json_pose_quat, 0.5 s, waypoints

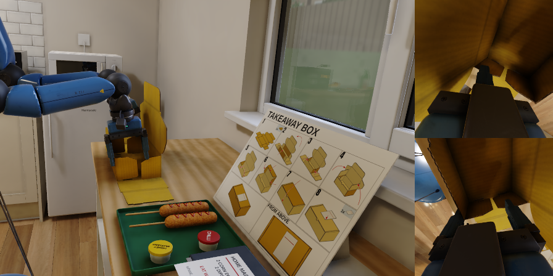R 522 -110 73, 15 -1 -99, 99 0 15, 93. L 585 143 86, 45 7 -89, -88 -12 -46, 0. Base. Camera 373 -1097 417, 37 89 -26, 93 -36 7
{"right": {"position": [0.522, -0.110, 0.073], "rotation": [0.057, 0.707, 0.704, 0.050], "gripper": 0.093}, "left": {"position": [0.585, 0.143, 0.086], "rotation": [0.180, -0.734, 0.637, -0.152], "gripper": 0.000}, "base": [0.000, 0.000, 0.000]}

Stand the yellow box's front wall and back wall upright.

{"right": {"position": [0.524, -0.110, 0.061], "rotation": [0.036, 0.707, 0.705, 0.035], "gripper": 0.094}, "left": {"position": [0.570, 0.153, 0.114], "rotation": [0.144, -0.784, 0.583, -0.155]}}
